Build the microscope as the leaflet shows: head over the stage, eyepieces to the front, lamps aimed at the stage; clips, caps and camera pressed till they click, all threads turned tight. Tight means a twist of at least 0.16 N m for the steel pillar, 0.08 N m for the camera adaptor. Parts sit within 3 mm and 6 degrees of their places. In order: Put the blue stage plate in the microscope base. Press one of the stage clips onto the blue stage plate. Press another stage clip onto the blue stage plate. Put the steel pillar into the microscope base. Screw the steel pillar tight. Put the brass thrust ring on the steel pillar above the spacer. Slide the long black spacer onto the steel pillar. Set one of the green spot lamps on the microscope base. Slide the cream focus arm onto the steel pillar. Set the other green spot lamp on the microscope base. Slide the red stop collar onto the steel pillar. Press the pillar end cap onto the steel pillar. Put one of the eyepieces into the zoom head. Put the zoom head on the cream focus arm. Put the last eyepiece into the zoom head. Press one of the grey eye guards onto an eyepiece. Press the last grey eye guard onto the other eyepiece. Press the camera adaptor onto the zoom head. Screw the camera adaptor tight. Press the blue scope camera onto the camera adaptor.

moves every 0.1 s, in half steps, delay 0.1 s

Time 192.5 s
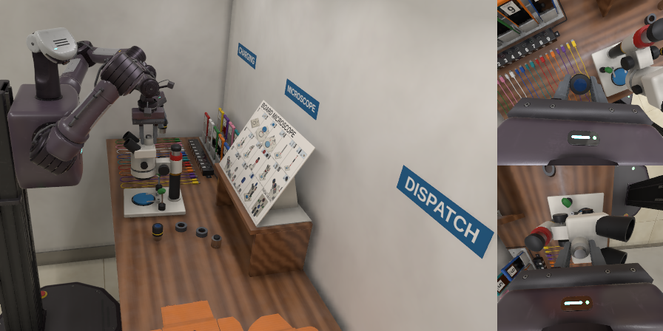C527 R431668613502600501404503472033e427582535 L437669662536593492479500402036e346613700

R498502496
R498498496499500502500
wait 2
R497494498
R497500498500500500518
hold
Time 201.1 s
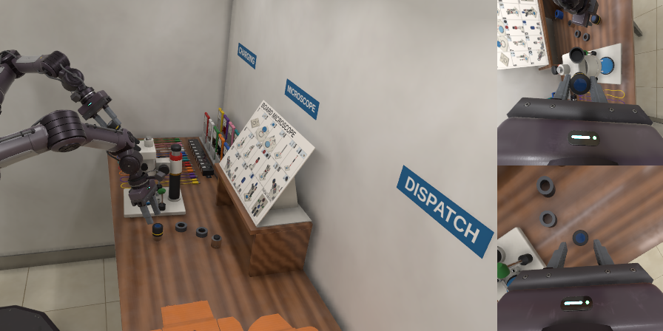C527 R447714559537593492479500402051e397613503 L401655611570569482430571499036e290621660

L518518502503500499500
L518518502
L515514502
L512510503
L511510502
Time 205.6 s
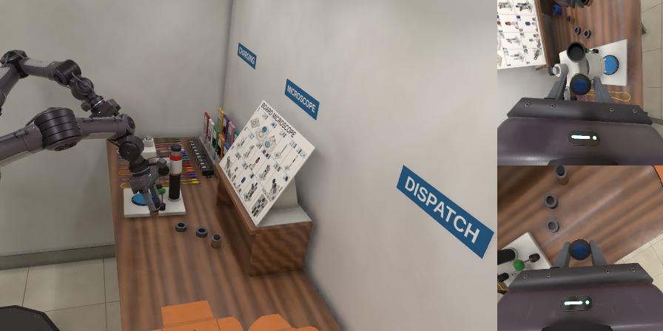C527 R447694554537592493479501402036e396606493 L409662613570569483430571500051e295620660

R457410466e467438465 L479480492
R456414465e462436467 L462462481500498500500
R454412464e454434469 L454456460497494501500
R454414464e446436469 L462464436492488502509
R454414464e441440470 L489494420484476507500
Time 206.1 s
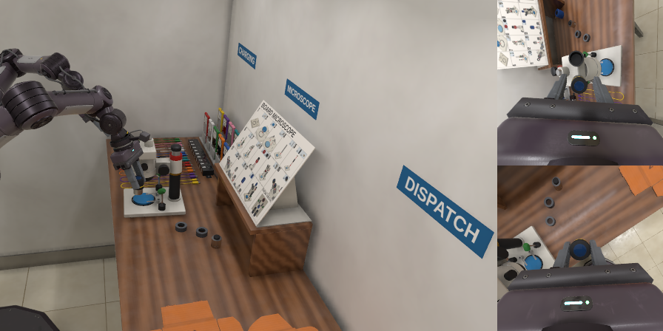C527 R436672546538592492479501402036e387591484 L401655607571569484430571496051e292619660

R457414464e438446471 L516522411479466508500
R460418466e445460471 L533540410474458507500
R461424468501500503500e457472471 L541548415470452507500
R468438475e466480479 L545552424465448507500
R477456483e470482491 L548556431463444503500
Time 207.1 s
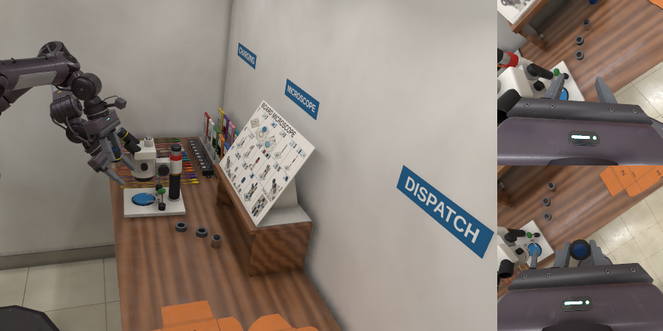C527 R422646536536593493479500402036e367575472 L425682569569572508474534410060e347600627

L567574495468446492500e563562448
L568574505470450491500e552564455
L570574513473456490500e542566463
L570574520478464491500e534570472
L570572524483472494500
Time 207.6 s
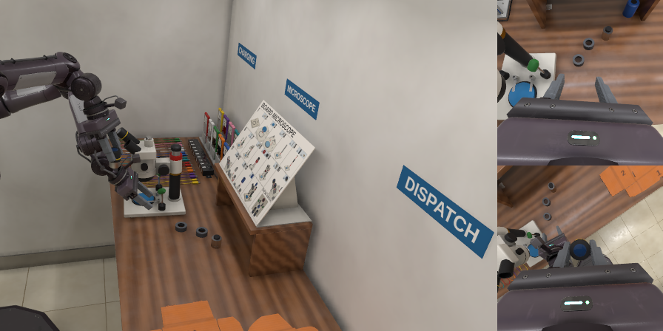C527 R422646536536593493479501402036e367575472 L444704568568571519521506402060e363617612

L567570525490484496500
L563566527
L551550525
L535534519
L518516513
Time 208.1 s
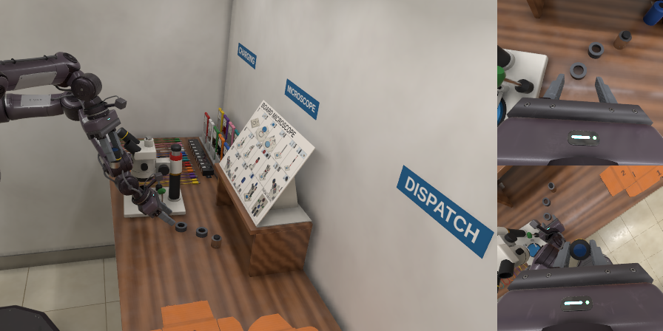C527 R422646536536593493479501402036e367575472 L461721573567571522531500405060e369633606

L503502507
hold
hold
hold
hold
L498500503
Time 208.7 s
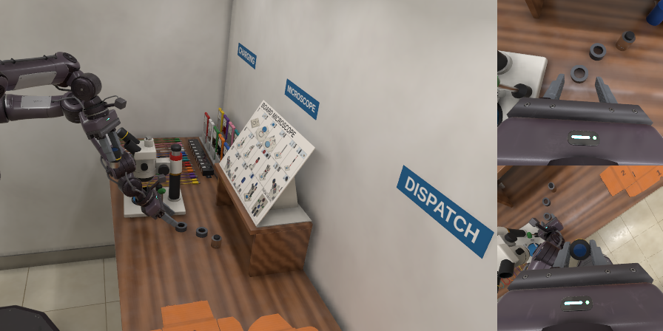C527 R422646536536593493479501402036e367575472 L463723574567571522531500405060e369635605

R496498502 L497500505
R495498504
hold
hold
hold
L511510505
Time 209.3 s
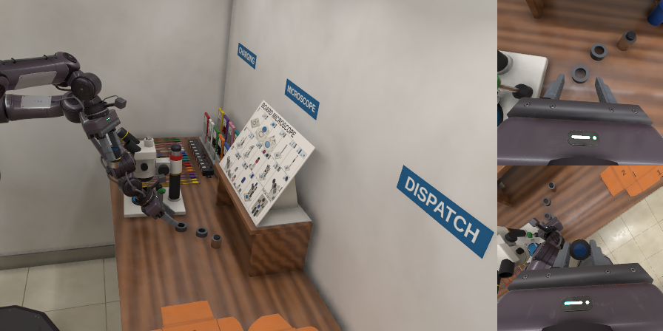C527 R422646537536593493479501402036e367575473 L462723574567571522531500405060e369635605

L524522508
L524528508
L522524509
R497498501 L519518507
L513514506
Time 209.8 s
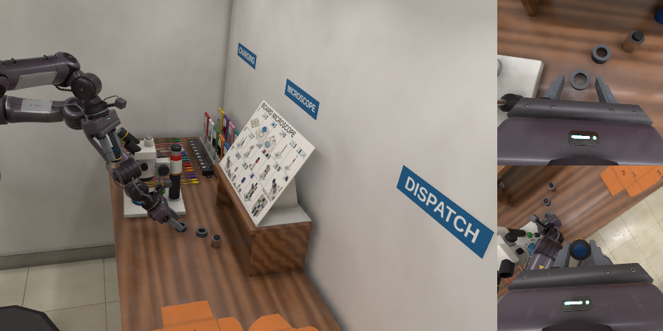C527 R422646536536593493479501402036e367575473 L468729576567571522531500405060e370641602

L505508503
hold
hold
L497496501500500500467
hold
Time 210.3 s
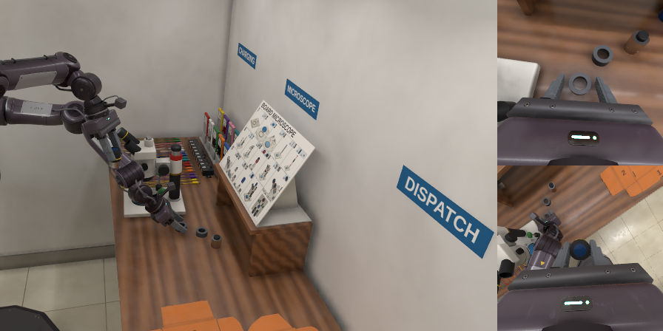C527 R422646536536593493479501402036e367575473 L470731577567571522531500405060e370643600

L497498501
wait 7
L497500501
hold
hold
L497474501
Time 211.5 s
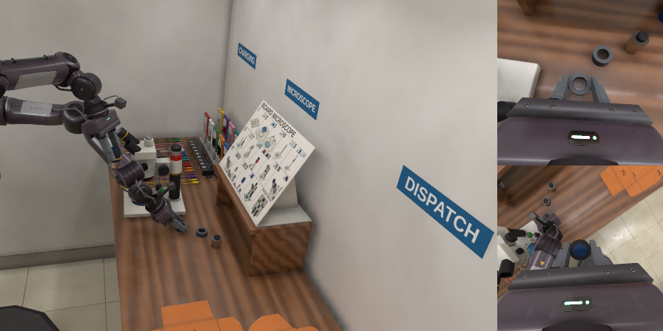C527 R422646536536593493479501402036e367575473 L470731577567571522531500405042e370643600

L496444500
L492418502
L482408503
L454422509
L425448515
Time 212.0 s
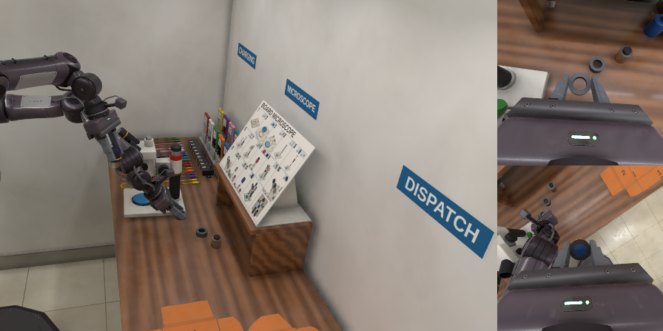C527 R422646536536593493479501402036e367575473 L467713577567571522531500405042e368629608

L406472519
L398488519
L396498520
L396502520e471482546
L397504521e472486541
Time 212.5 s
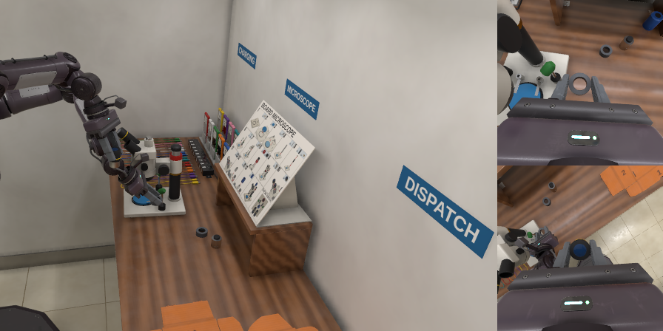C527 R422646537536593493479501402036e367575473 L444707582568571522530500405042e361623622

R496500502498498499500 L397504525e469490542
R490504524492486497500 L397504533e465492544
R482506552486472496500 L402504540e459492547
R476510577476450490500 L408506553
R472514591470430484500 L417506566
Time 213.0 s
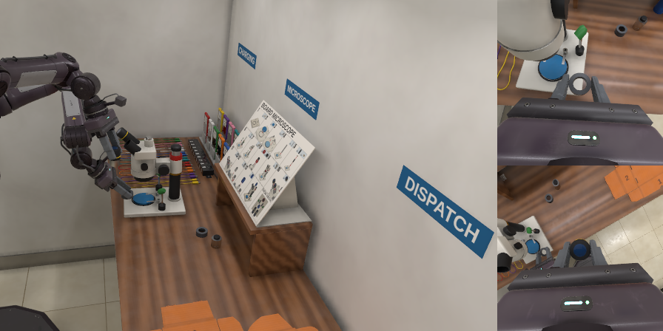C527 R420647544540591491495493400036e365574483 L414708591567571522530500405042e347618639

R473512592469422478500 L437506579
R477510587470420472500 L456508586e384540588
R478510585476420466500e492500535 L481520583e377570581
R478510585484422464500e515510517 L503532575e394576557
R480510582491426466500e524512508 L518534551e444548526
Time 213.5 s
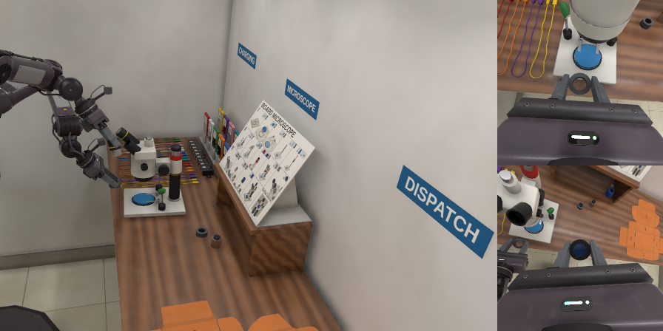C527 R414650568562578504552462424036e361573495 L402711611567571522531500405042e323627657

R480508582495428466500e521510504 L523530524
R475506581501434468500e533518504 L515516507
R472506579505444473500e535522508 L503502499
R475504567507458478500e522516514 L498498499
R480504551506472487500e512510515
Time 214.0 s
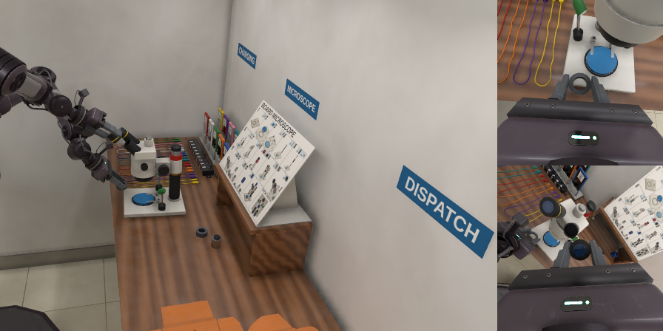C527 R408653592569557545572439468036e367576497 L406718619567571522531500405042e316634660

R489502526503486495500
hold
hold
hold
hold
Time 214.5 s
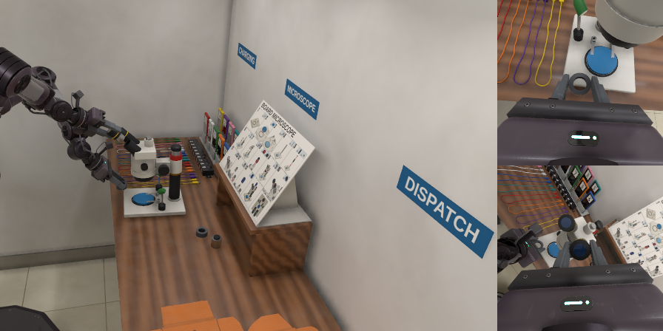C527 R405654599565552555572435476036e369578498 L406718619567571522531500405042e317633660

hold
hold
hold
hold
R500498493 L501496494
hold
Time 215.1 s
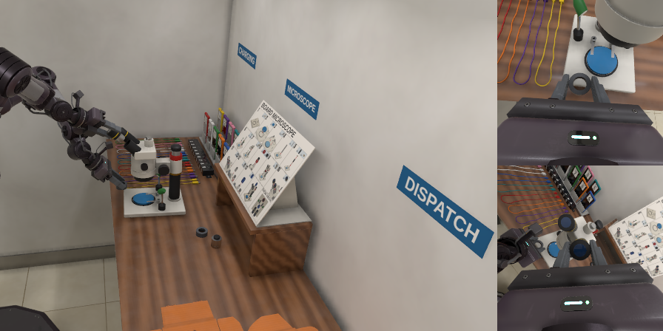C527 R405654599565552555572435476036e369577498 L406718619567571522531500405042e317633660

hold
hold
L497498498
hold
R507504500
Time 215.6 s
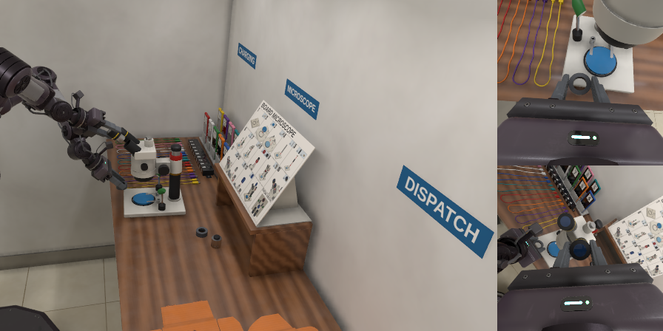C527 R405654599565552555572435476036e369577498 L406718619567571522531500405042e317633660

R517514503
R518518504
R515514502
R509508501
R507508500
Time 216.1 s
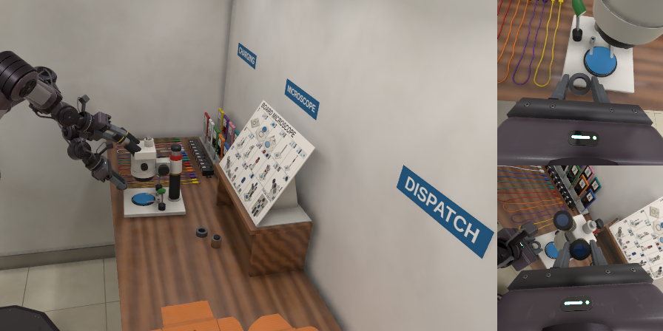C527 R410658600565552555572435476036e371580500 L406718619567571522531500405042e317633660

R510510499
R512510500
R511508502
R509508501
R506504499
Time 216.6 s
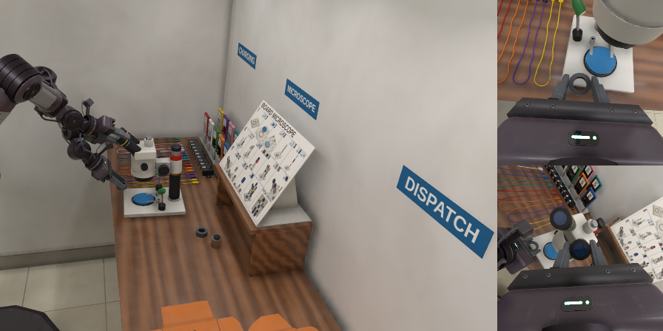C527 R413661601565552555572435476036e373582501 L406718619567571522531500405042e317633660

hold
hold
R499500497502500501515
hold
R499500497500500500500
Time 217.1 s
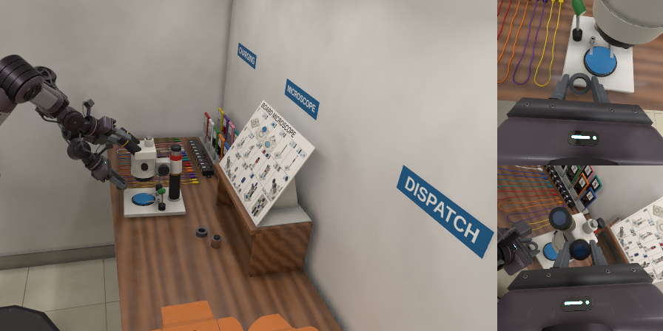C527 R413661601565552555572435476036e374582501 L406718619567571522531500405042e317633660

hold
hold
hold
hold
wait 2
R484488481
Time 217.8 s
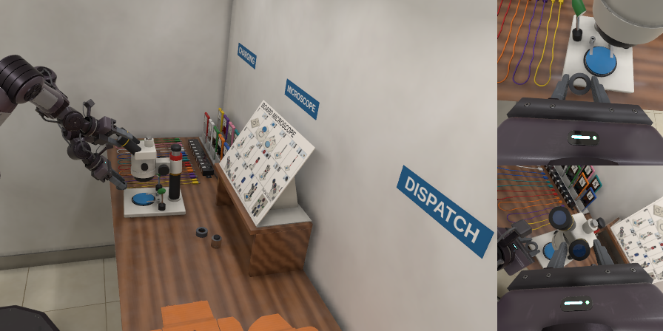C527 R413662601565552555572435476051e374582501 L406718619567571522531500405042e317633660

R473482460502502501500 L497496498
R487498438505508508500 L482480491
R508522420506514513509e514500455 L466460483500498500500
R528542414508522517500e522510457 L456442480496486502500
R539552418510524518500e532520463 L452430482491474504500
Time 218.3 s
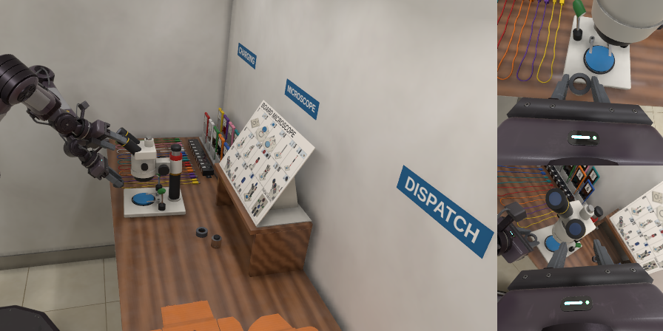C527 R411662589566554553574440470051e374580492 L402713617567571522531500405042e315632661

R538552427510524518500 L461432487486460503500
R531544439509524515500 L472440492483450504500e575430455
R529540443509524515500 L476442492482444503500e566408442
R533546431511528516500 L476436492477432500500e546386430
R539554418514536518500 L478432491474422496500e528384425
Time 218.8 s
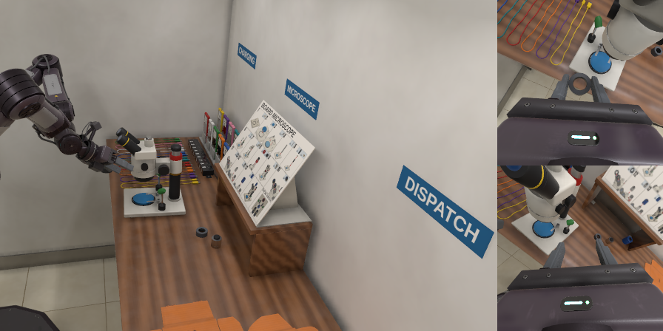C527 R421676570567560543573456447060e382585483 L392696614554577534564488424042e328616652

R543556416517540518500e540546459 L483430489473420490500e508396427
R543558416515540517500e553572441 L487434490473420486500e491406428
R543558416515540517500e550582435 L494434491477420481500e481410420
R543558416517542515500e537582436 L496434491480420478500e476418414
R543556416516542512500e527582437 L495432492485420474500e473426408
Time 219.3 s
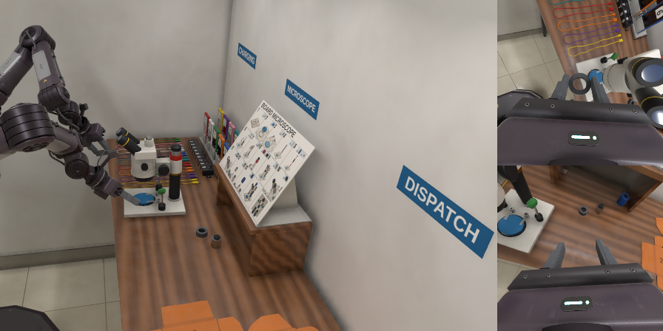C527 R433692547569567527553477419060e393600468 L389678612532582547594467493042e328588632

R542556418514540508500e518578438 L497428493490420470500e480442412
R542554418513536506500e509578437 L500424496496420469500e489456411
R541556419514534504500e498568440 L507424497499422471500e496466404
R541554422512530503500e491564443 L520434498503434476500e507476401
R538550427510526504500e487554449 L531450503504450482500e520490407
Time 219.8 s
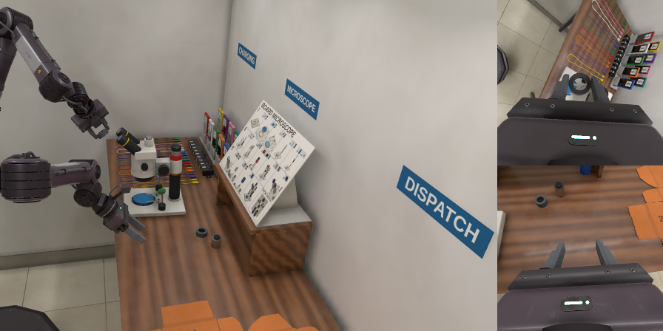C527 R446708524570570511521494402060e397621450 L389658611514580558560446560042e322572606

R529540443506518501500e485542460 L534476509505472489500e527504441
R520526461504510500500e487534468 L528500512e528510477
R509510482503506499500e492518483 L511508512
R499500497e499506497
Re502504501 L496500502
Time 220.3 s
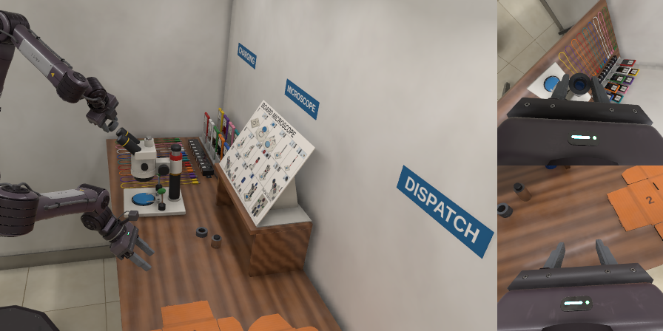C527 R453718509570571504505500400060e393632439 L397653612506577563539440570042e326572593

hold
hold
L497500501500498500500
hold
hold
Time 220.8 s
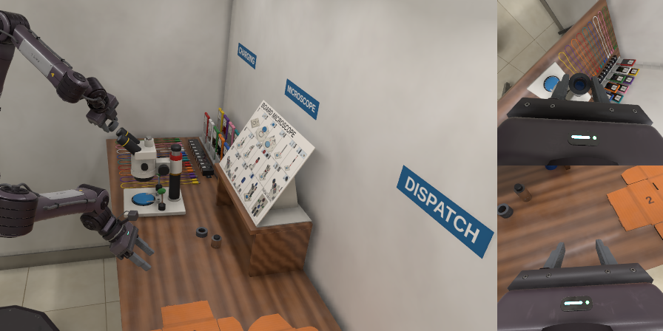C527 R453718509570571504505500400060e393632439 L397653612506577563539440570042e327572593

hold
hold
R497496505 L495500504
R496496507 L494500506
hold
hold
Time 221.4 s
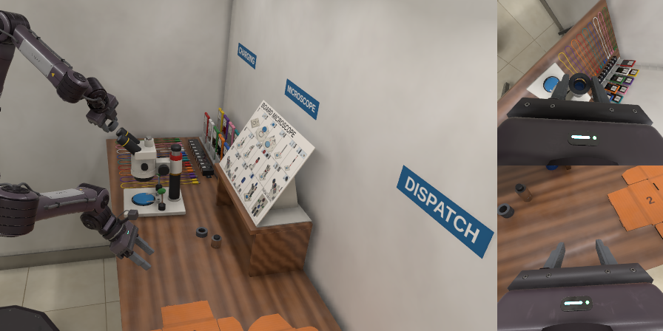C527 R453718510570571504505500400060e393632440 L397653612506577563538440570042e326572593

hold
L506510506500502500500
L514518511498502499500
L517518511
L514514508
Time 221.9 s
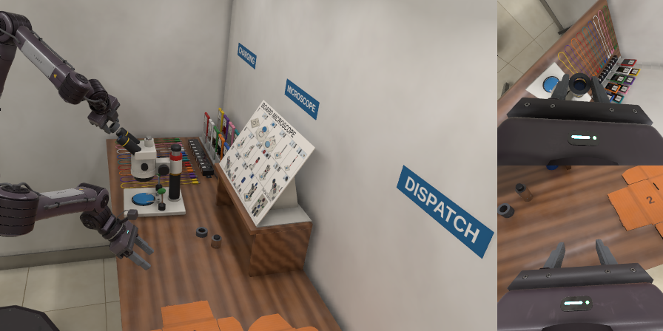C527 R453718510570571504505500400060e393632440 L399655614506578562539440570042e329573595

L510512504
L508512503
R497498501 L510512506
L513514506
L513516506
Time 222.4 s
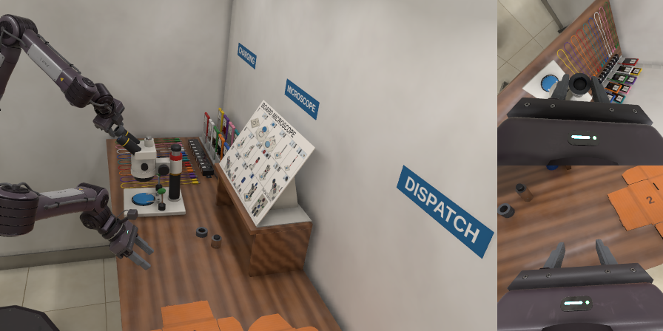C527 R452717510571571504505501400060e393632440 L402658615506578563538440570042e333575594

hold
hold
L513518506
L515520507
hold
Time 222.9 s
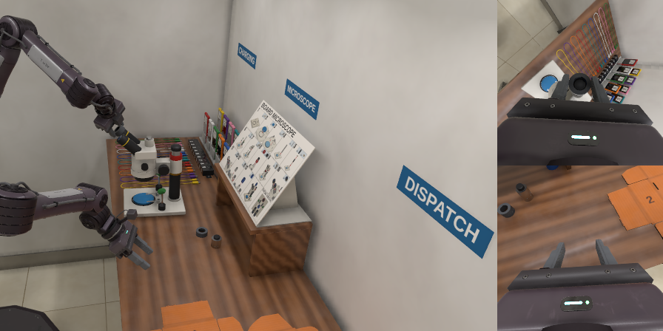C527 R452718510571571504505501400060e393632440 L402658615506577563538440570042e334575594

L514520504
hold
hold
L506510501
L498502499497504501512
L496500500
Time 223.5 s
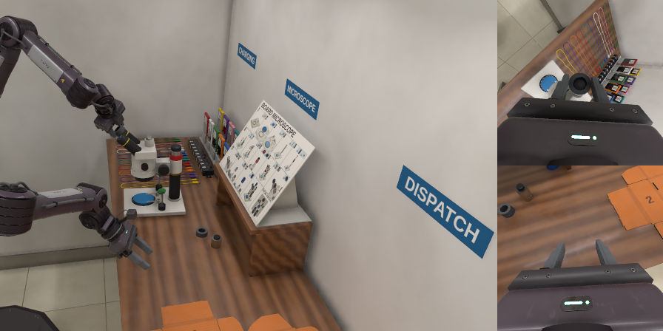C527 R452718510571571504505500400060e393632440 L402658615506577563538440570042e334575594

hold
hold
hold
hold
hold
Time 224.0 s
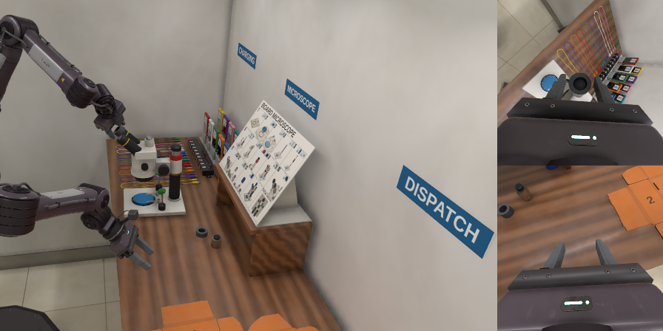C527 R453718510570571504505500400060e393632440 L402658615506578563539440570054e332575595

hold
hold
hold
L478484498
L455468493e461480499
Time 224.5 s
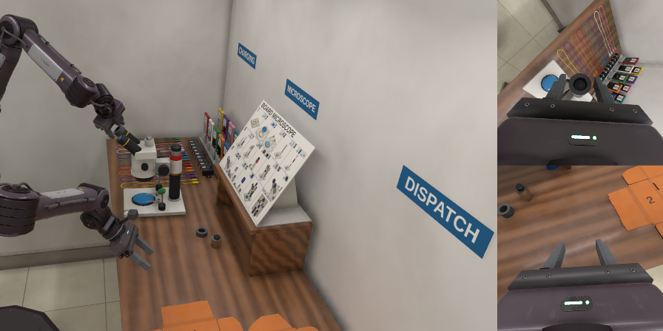C527 R453718510570571504505500400060e393632440 L402658615507578562539440570054e332574595

L428472495e444476510
L412486497e442480525
L425498503e454488525
L447504505
L473504502
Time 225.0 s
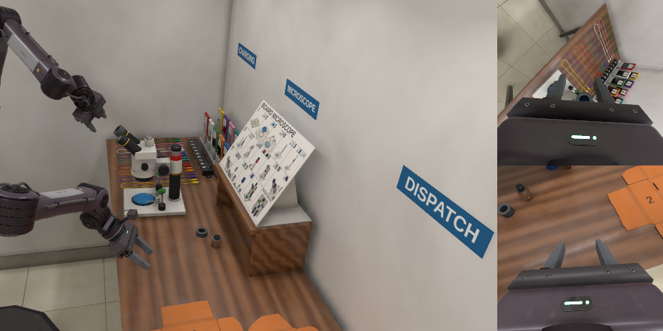C527 R453718510570571504505500400060e393632440 L384653614507578563539440570054e317569599

L490502501
hold
hold
hold
B505505500
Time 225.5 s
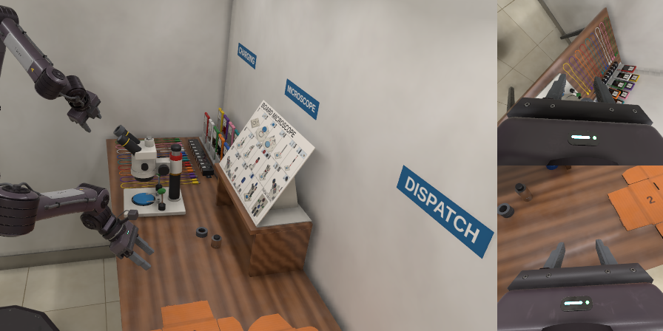C527 R453718510570571504505500400060e393632440 L381654614507578562539440570054e315569601

B512513500
B521522499
B529529500
B535536500
B539541499
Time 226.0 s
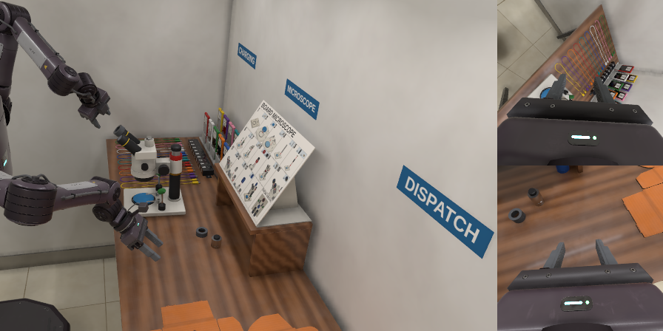C527 R460718524570571504505500400060e399632451 L388654627507578562539440570054e321569612

B542544499
B543544499
B542543499
B540541500
B536538500
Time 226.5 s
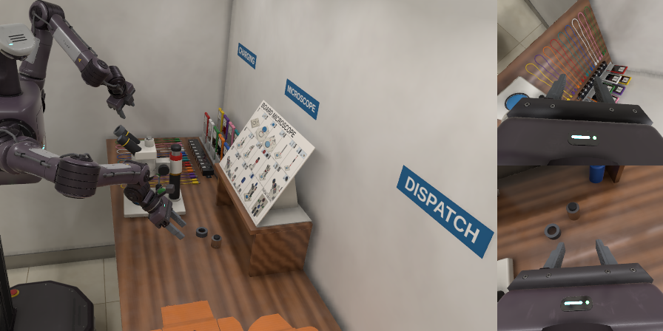C527 R475718554570571504505500400060e413632480 L403654657507578562540441570054e335569642

B531532499
B524525499
B515516500
B507507500
hold
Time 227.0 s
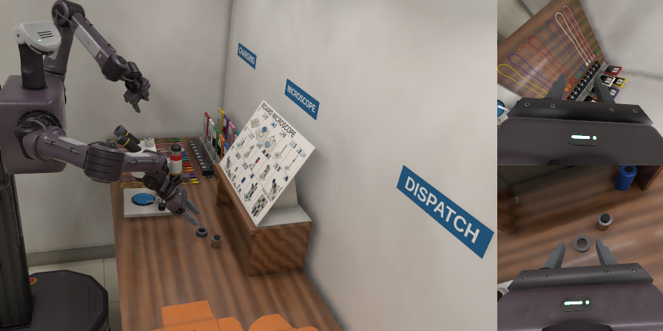C527 R483718572570571503505500400060e423632500 L412654676507578562540441570054e345569662

hold
hold
hold
hold
hold
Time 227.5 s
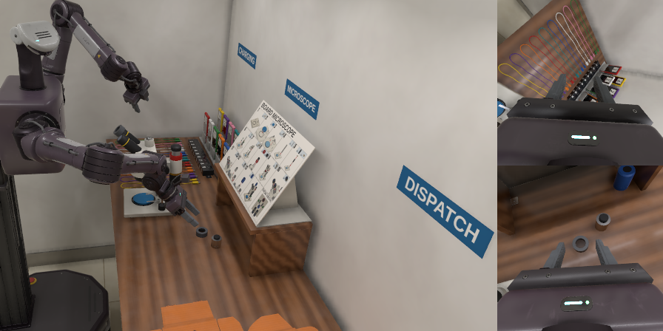C527 R483718570570571504505500400060e423632500 L412654674507578562540440570054e346569662

hold
hold
R497520501
R502544501
R515548502
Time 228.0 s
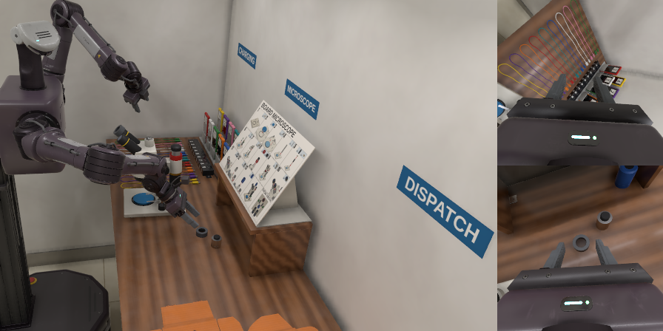C527 R483721571570571503504500400060e423633501 L412654675507578562540440570054e346569662

R528540504
R527530503e509526508
R521520501e505524503
R510510499
hold
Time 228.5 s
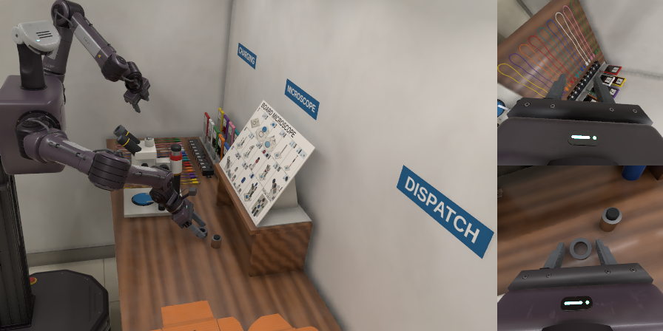C527 R490731571570571503504500400060e425639504 L412654675507578562540440570054e346568662

hold
R499498502500498500467
hold
hold
hold
hold
